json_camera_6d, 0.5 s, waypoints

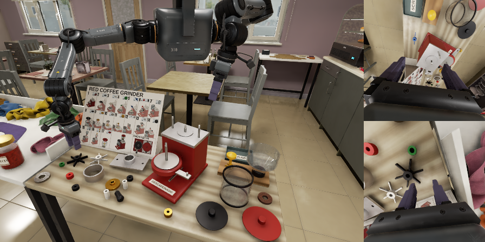R -519 116 931, 0 88 47, -85 -25 47, 42. L 126 -110 734, -21 83 51, -29 44 -85, 94. Base. Camera 1344, 1 -88 -47
{"right": {"position": [-0.519, 0.116, 0.931], "rotation": [-0.533, 0.398, -0.746, -0.846, -0.254, 0.469], "gripper": 0.042}, "left": {"position": [0.126, -0.110, 0.734], "rotation": [0.933, 0.327, -0.151, -0.293, 0.444, -0.847], "gripper": 0.094}, "base": [0.000, 0.000, 0.000]}

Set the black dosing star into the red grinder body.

{"right": {"position": [-0.495, 0.137, 0.892], "rotation": [-0.534, 0.391, -0.750, -0.846, -0.255, 0.469], "gripper": 0.042}, "left": {"position": [0.126, -0.109, 0.734], "rotation": [0.933, 0.327, -0.151, -0.293, 0.444, -0.847], "gripper": 0.094}, "base": [0.000, 0.000, 0.000]}
